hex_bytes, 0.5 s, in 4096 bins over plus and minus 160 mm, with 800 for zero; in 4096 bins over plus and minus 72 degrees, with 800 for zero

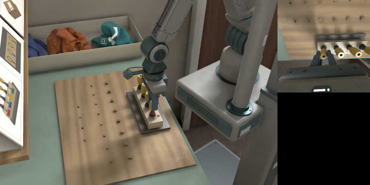R 50 754 864, 1 100 0, -31 0 95, 24. Base. Camera 867, 0 63 78, 100 0 0

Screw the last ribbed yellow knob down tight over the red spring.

8098048037F4800E6BD59800800800
